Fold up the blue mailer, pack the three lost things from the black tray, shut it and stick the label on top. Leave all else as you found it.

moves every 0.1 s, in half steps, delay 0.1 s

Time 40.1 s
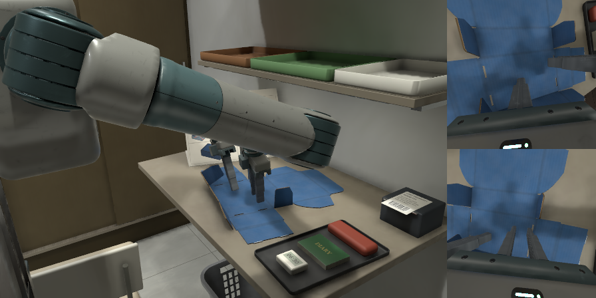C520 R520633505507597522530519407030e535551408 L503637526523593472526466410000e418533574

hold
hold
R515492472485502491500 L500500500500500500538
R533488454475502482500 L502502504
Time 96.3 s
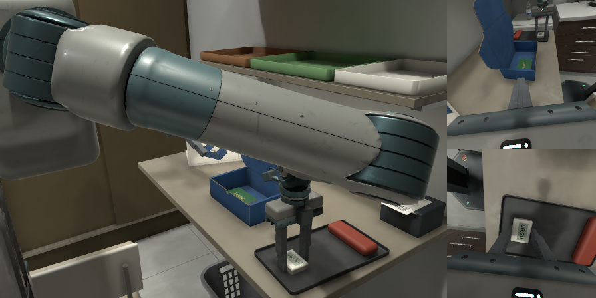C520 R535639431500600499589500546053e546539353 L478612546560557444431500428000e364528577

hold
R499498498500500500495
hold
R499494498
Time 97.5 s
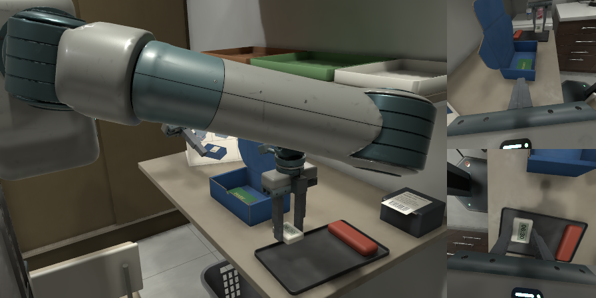C520 R533624443500600499588500548049e549533363 L478612546560557444431501428000e364528577

R471462620e496488623
R464474620503496501500e488498624
R459486622
R456494621502496499500
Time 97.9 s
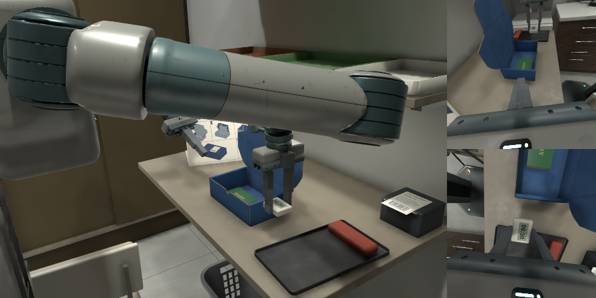C520 R529618463500600500587500549049e549531382 L478612546560557444431500428000e364528577

R454498622
R456498619
R460498609502498499500
R464498592e460506594
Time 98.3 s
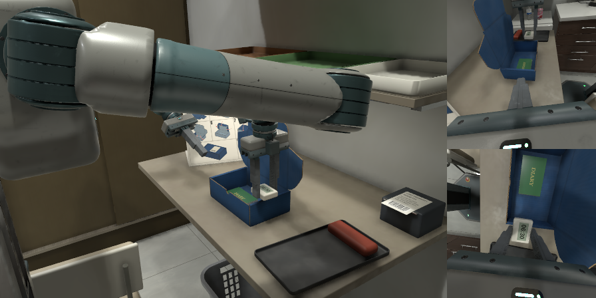C520 R523617483500600499586500551049e544532402 L478612547560557444431500428000e364528577

R476498559e472498565
R486498529e485496536
Re493500516
hold
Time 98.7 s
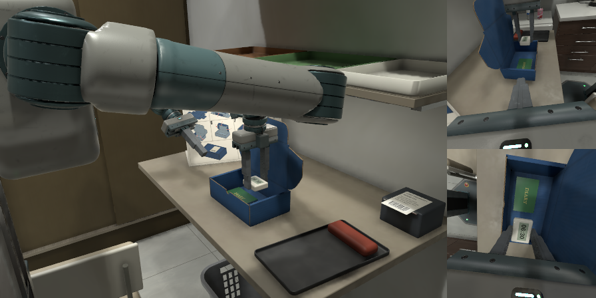C520 R518618495500600500586500551049e539532414 L478612547560557444431500428000e364528577

R499498498
hold
hold
R500530500500498500500
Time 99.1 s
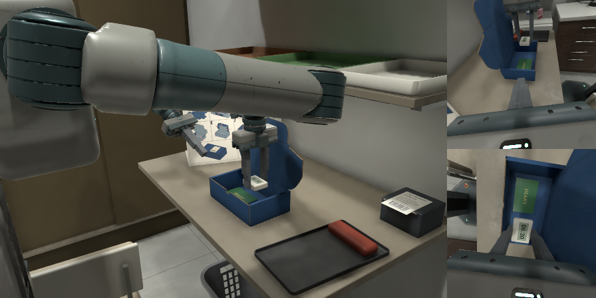C520 R518618495500600500586500551049e539533414 L478612546560557444431501428000e364528577

R502562499
R503592497
R503598497
R500590496
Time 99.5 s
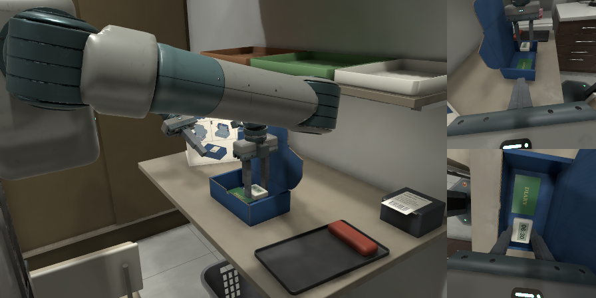C520 R518628496500600500585500552049e537538415 L478612547560557444431501428000e364528577

R498572496
R498544496
hold
hold
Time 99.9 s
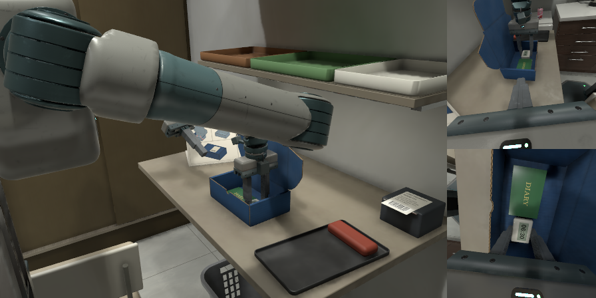C520 R519639496500600500585500552049e534545415 L478612547560557444431501428000e364528577

hold
hold
R499498498500500500511
hold
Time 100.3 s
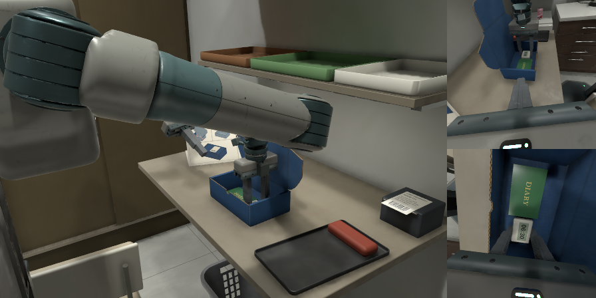C520 R519639495500600500585500552052e534546415 L478612546560557444431500428000e364528577

hold
hold
R498492496
R498456496e510472503
R500416496500502500500e519450499
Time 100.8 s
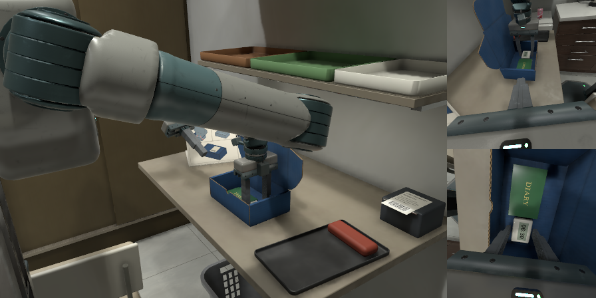C520 R519639496500600500585500552060e534546415 L478612547560557444431500428000e364528577

R507384484e531434485
R515378468e537428470
R531404433500502500500e545442436
R549440402500504500500e547462408
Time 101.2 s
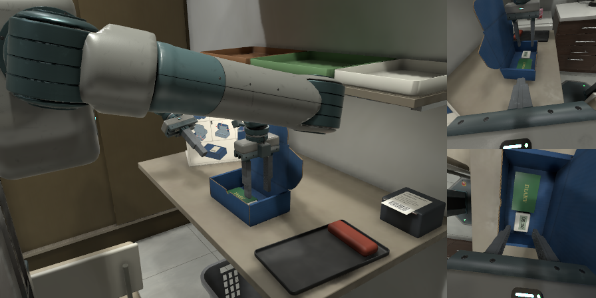C520 R520622493500600500586499551060e538537413 L478612547560557443431500428000e364528577

R561472380e545478387
R567488372499504503500e539484378
R570498370e532488377
R574506375e524492378
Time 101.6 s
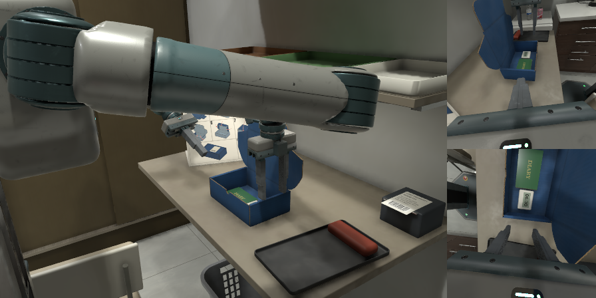C520 R530617475500600500587500550060e546531396 L478612546560557444431501428000e364528577

R590516392500502500500e515496394
R605526412500504500500
R617538433
R628544448
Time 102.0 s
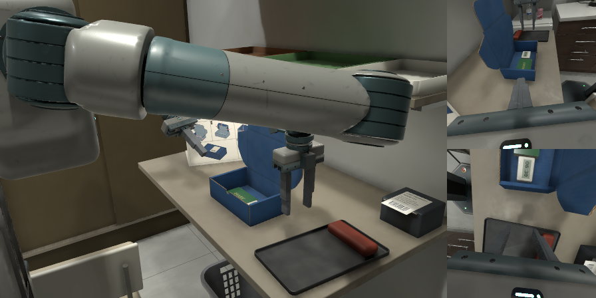C520 R547621457499600500588500548060e549530375 L478612546560557444431501428000e364528577

R633542466499504498500
R637538475
R626530486
R609522492
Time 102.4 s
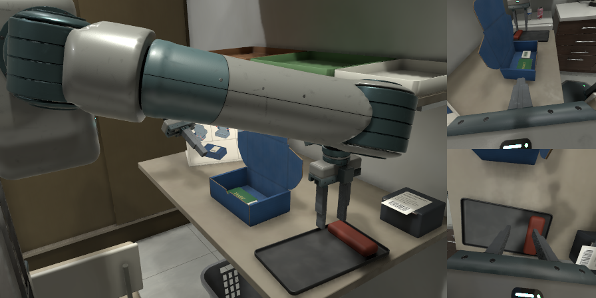C520 R569627453499600500588501547060e549533374 L478612546560557444431500428000e364528577

R574512496501502497500
R540504499
hold
hold
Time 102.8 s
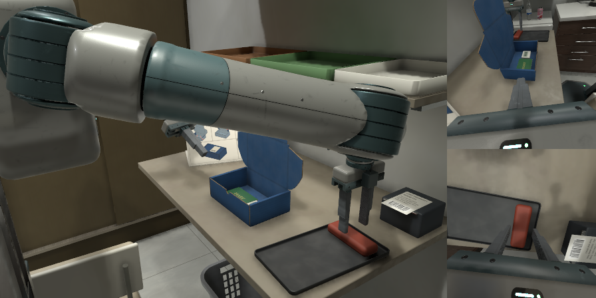C520 R578629452500600500589500546060e548535376 L478612547560557444431500428000e364528577

R499498498500500500500
hold
hold
hold
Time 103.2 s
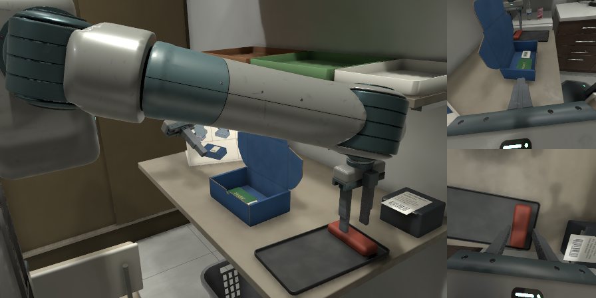C520 R578629452500600500589500546060e548535377 L478612546560557444431500428000e364528577

R500516494500502500514e497508508
R500534489502504499500e497516508
R500546489
R499546492
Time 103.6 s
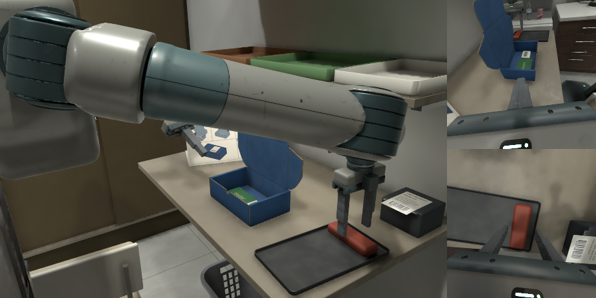C520 R578632452500600500589500545074e548535377 L478612546560557444431500428000e364528577

R498532496
hold
hold
hold
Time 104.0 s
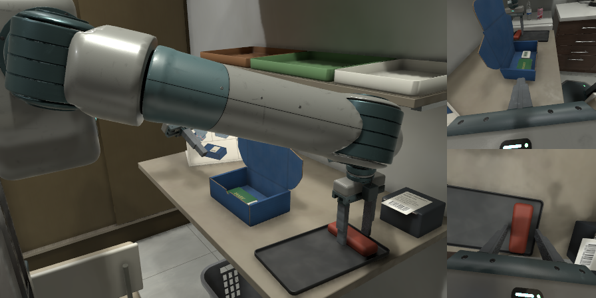C520 R578638451500600500590500544074e547539378 L478612546560557444431500428000e364528577

hold
R498498496500500500495
hold
R499498498500500500495
hold
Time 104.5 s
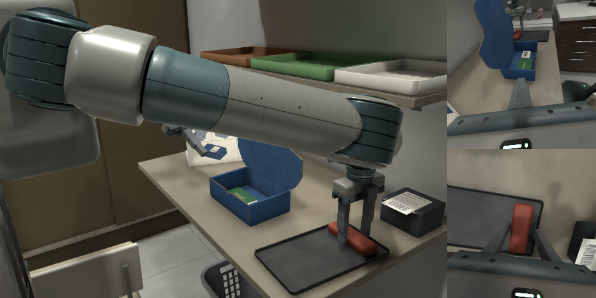C520 R578638451500600500590500544064e547539378 L478612546560557444431500428000e364528577

R497498499500500500495
hold
R498498496500500500495
hold
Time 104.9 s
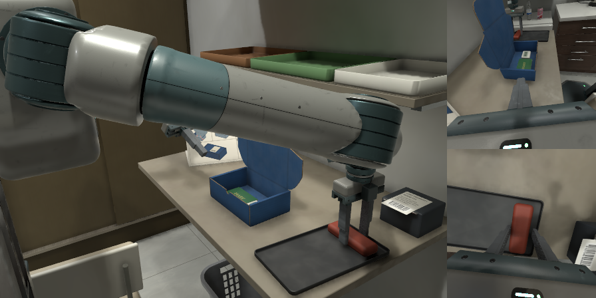C520 R578638452500600500590500544054e547539378 L478612546560557444431500428000e364528577

R498498496500500500495
hold
R499498498500500500495
hold
R495482498
R490456497
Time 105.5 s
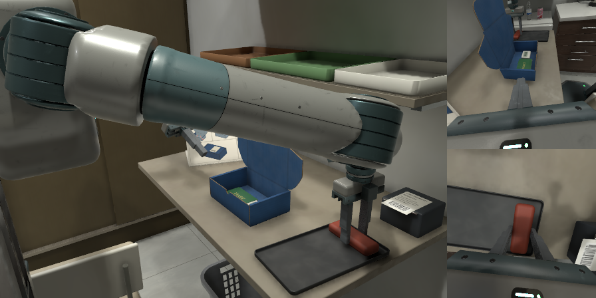C520 R578638451500600500590500544049e547539378 L478612546560557444431500428000e364528577

R466438496500498500500
R429436496500498500505
R394444500500496500500e509472475
R376448507e507474484
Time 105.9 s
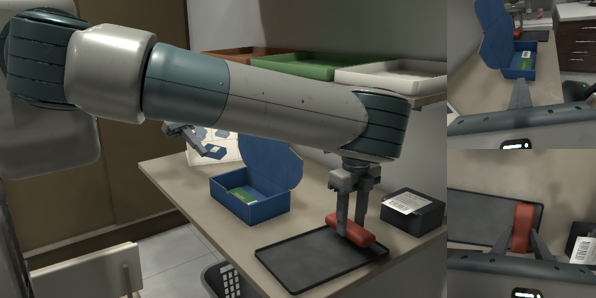C520 R574630452500600500589500545049e548535374 L478612546560557443431500428000e364528577

R371448518e506474498
R370446525499496503500
R373448534
R377452548499496503500
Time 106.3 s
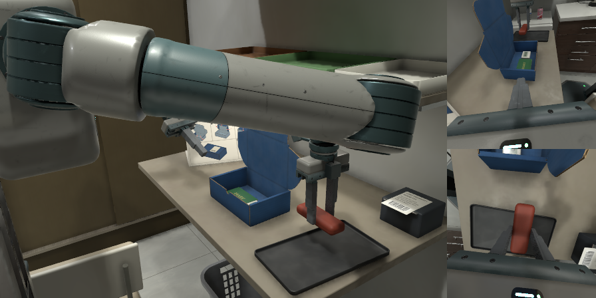C520 R554622454501600500589499546049e549530372 L478612546560557444431500428000e364528577

R389462567501496502500
R404476588500496500500
R418488607e480506620
R425494619500496500500e471508630
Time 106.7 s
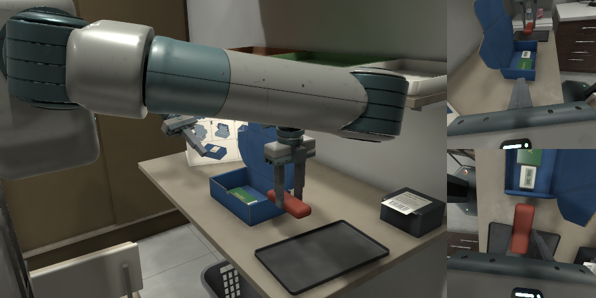C520 R534615466500600500587500549049e548530387 L478612546560557444431501428000e364528577

R428498622e465508631
R428498622e457512628
R430498621502496499500e450512626
R430498621e443510625
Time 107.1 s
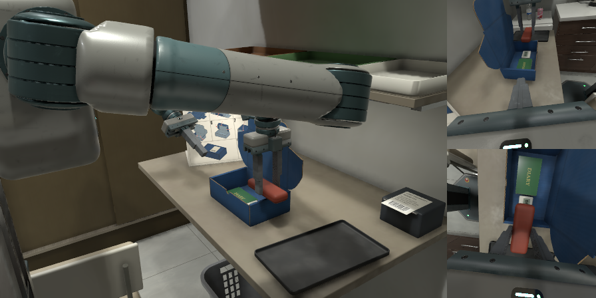C520 R524616484500600499587501550049e544531403 L478612547560557444431500428000e364528577

R434498613502496499500e439508620
R440498602e439510605
R454498577e451504580
R471498546e468506548
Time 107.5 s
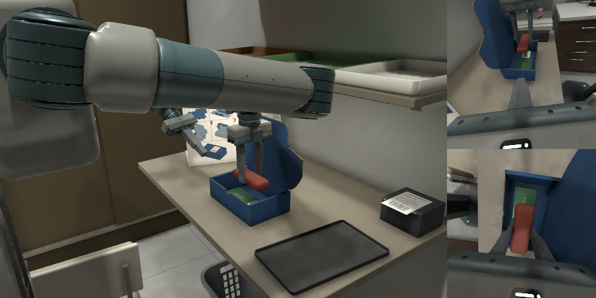C520 R513616505500600499586500551049e533532426 L478612547560557444431501428000e364528577

Re484502524
hold
hold
hold
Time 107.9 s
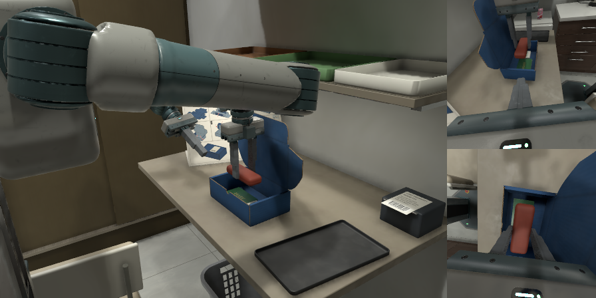C520 R510616509500600500586500552049e531532428 L478612547560557444431501428000e364528577

R497524497
R494550496
R494572496
R498576496
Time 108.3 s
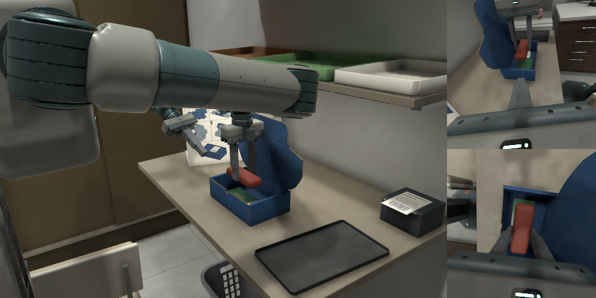C520 R510621509500600500586500552049e530536428 L478612547560557444431500428000e364528577

R498568496
R498554496
R497534497
hold
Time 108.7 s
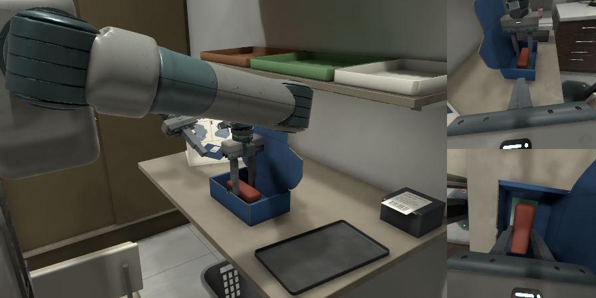C520 R510631509500600500586500552049e528541428 L478612546560557444431500428000e364528577

hold
hold
hold
R501498497500500500511 L498498496500500500540
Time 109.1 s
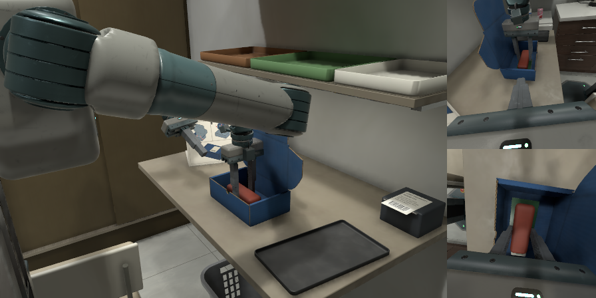C520 R510633509500600500586500552049e527543429 L478612547560557444431501428000e364528577

L498498496500500500540
L498498496500500500540
R498498496 L499498498500500500520
hold
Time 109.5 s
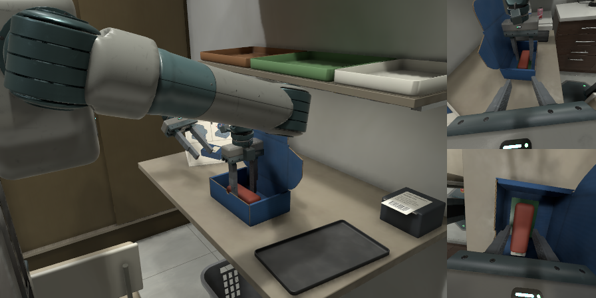C520 R510633509500600500586500552060e527543429 L478612546560557443431500428060e364528577

hold
R500476496508502503500
R500438494518504508500e540476454
R507404480529508514500e566464413 L500496496
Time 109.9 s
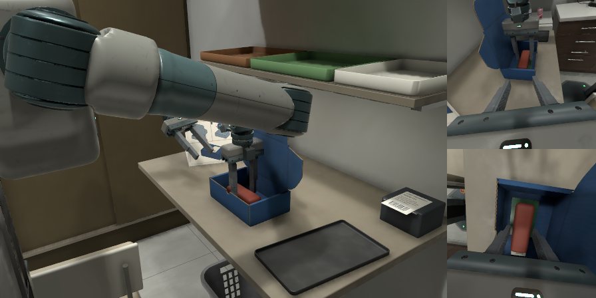C520 R510632509499600502586500551060e527543428 L478612547560557443431500428060e364528577

R516390455537510517500
R526396427541512520500
R534410404542510519500
R542424390540510518500 L503486501
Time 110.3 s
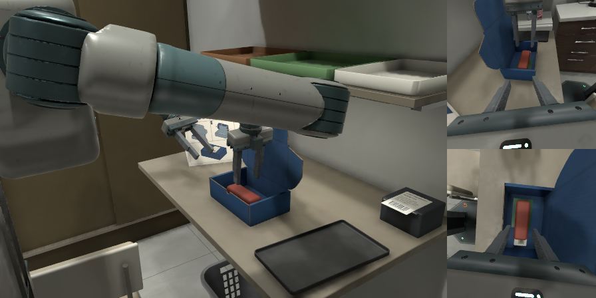C520 R513615502492597522589497546060e539538410 L478612546560557443431500428060e365528577

R547432386540510518500 L513468510
R556434389540510518500e523502290 L525448520
R567436393540510518500e507500292 L538432525
R579440401540512518500e491500307 L551426525
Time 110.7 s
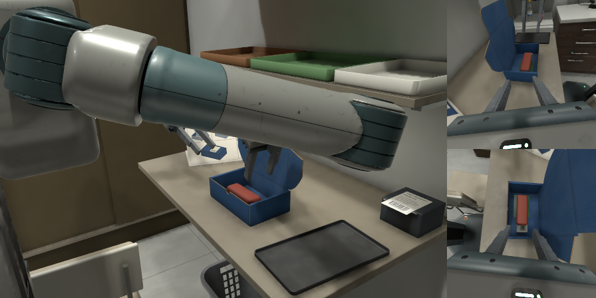C520 R521604485484589544591496540060e547538376 L480607548560557443431500428060e365527578

R588442408541512520500e478500323 L565428523
R593448436542512520500 L576438517
R595454479544512519500 L580452511
R587466519542512518500 L578464507
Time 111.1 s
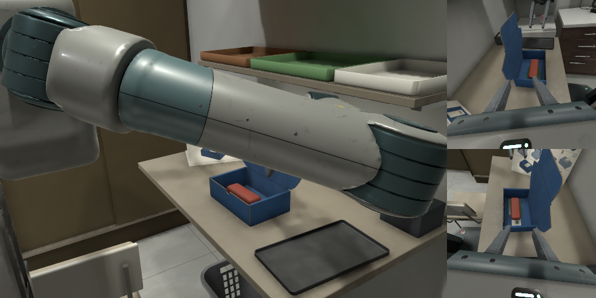C520 R534595472479574563594498534060e545538346 L491596552559557443431500428060e371525579

R574478550536510515500 L569474505
R553488552526508511500 L553482502500500500500
R529494536
hold
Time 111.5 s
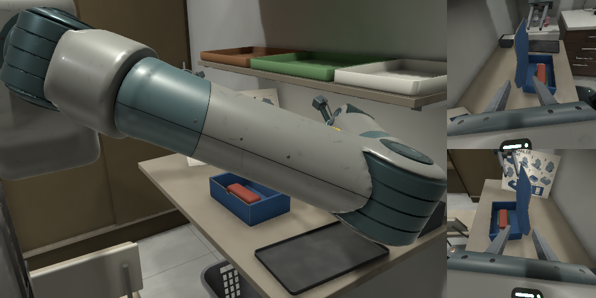C520 R546592478477559577596500529060e542544343 L502592553559557443431500428060e380526580

R501496502504502500500
L498496496
hold
hold
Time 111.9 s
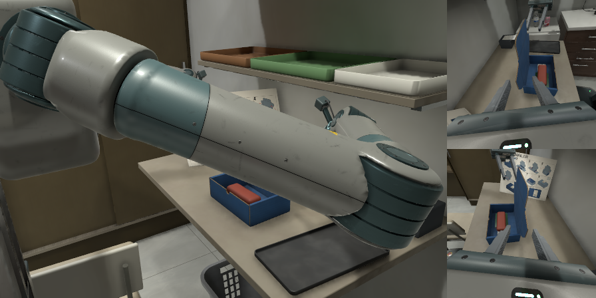C520 R547592480477557579596500528060e541546344 L502592553559557443431500428060e381527580

hold
hold
hold
R497498499
hold
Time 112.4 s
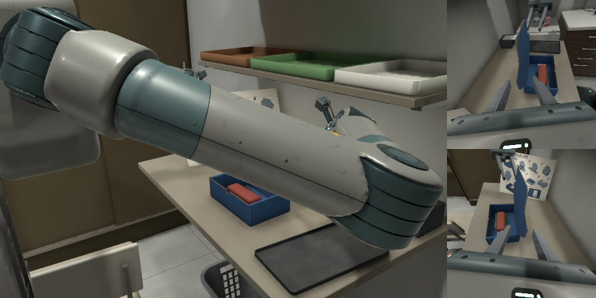C520 R547592480477557579596500528060e541546344 L503592553559557443431500428060e381527580

hold
hold
R493510516 L514510486e524502501
R489522532498500501500 L526524472501500502500
R485534549 L539534463
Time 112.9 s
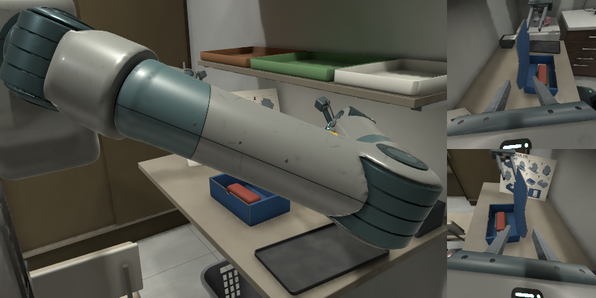C520 R547592480477557579596500528060e542547345 L503592553559557443431500428060e382527580

R488538555e503520561 L543538463
R486538551e502520558 L541536462
R488532544500500500500e499518552 L536532466
R489520531 L524520473500500500500
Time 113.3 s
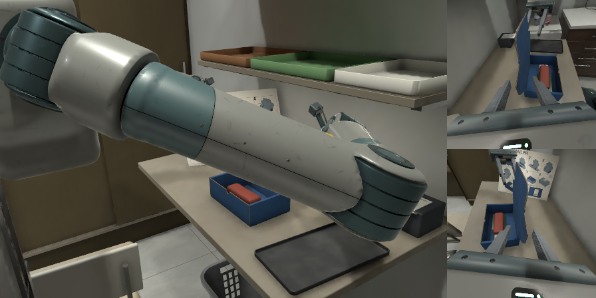C520 R545598489477558578596501528060e542550353 L509598548559558443431500428060e389529580

hold
R495504504500500500500
hold
hold
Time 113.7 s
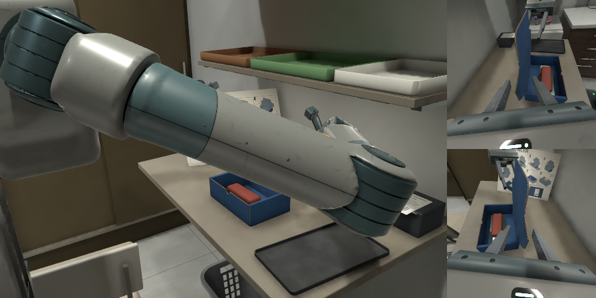C520 R544601493476558578596501528060e542551357 L513601545559558443431499428060e393531579

hold
R498498496500500500497 L499498498500500500497
hold
R498496496500500500497
